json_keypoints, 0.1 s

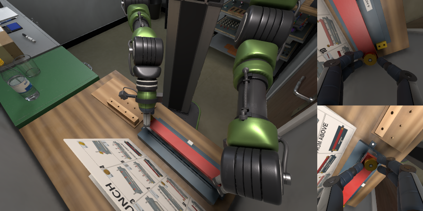R 471 -22 129, -2 0 -100, -96 -29 2, 29, tips 0 -24 145, 12 23 147, -12 22 147. L 595 268 129, 1 -2 -100, -63 77 -2, 30, tips 0 24 146, 12 -23 147, -12 -23 147. Base. Camera 733 97 604, -55 -17 -82, -33 95 2
{"right": {"points": [474.1, -21.5, 248.6, 494.8, -15.0, 128.0, 447.9, -29.2, 129.2], "thumb": [0.0, -23.7, 145.5], "index": [11.5, 22.5, 146.9], "middle": [-11.5, 22.4, 146.6]}, "left": {"points": [593.0, 270.8, 248.6, 578.8, 287.5, 128.0, 610.4, 249.0, 129.2], "thumb": [0.0, 24.1, 146.0], "index": [11.5, -23.0, 146.9], "middle": [-11.5, -22.7, 147.2]}, "base": [0.0, 0.0, 0.000]}

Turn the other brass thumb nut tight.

{"right": {"points": [473.9, -21.6, 247.9, 491.7, -16.1, 127.5, 450.3, -28.3, 128.5], "thumb": [0.0, -18.7, 145.5], "index": [11.5, 16.5, 146.9], "middle": [-11.5, 17.4, 146.6]}, "left": {"points": [594.3, 271.2, 248.6, 582.3, 285.4, 128.2, 609.2, 251.9, 129.2], "thumb": [0.0, 18.1, 146.0], "index": [11.5, -17.0, 146.9], "middle": [-11.5, -16.7, 147.2]}, "base": [0.0, 0.2, 0.000]}
